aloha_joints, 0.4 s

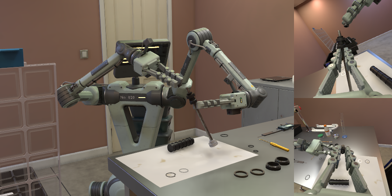R joints 98 -2 -58 80 -110 59 43, 566 300 255, 41 82 -39, 77 -54 -33, 13. L joints 149 19 134 98 93 103 -145, 568 380 176, 66 -75 1, -74 -64 -21, 9. Torso joints 251. Camera 1610 503 402, -94 -27 -19, -27 96 -3
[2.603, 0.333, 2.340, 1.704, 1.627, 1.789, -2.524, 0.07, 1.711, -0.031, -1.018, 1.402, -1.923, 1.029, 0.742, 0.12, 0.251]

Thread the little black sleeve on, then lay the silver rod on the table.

[2.603, 0.333, 2.340, 1.703, 1.627, 1.790, -2.524, 0.00, 1.718, -0.053, -1.019, 1.361, -1.919, 1.021, 0.723, 0.00, 0.251]
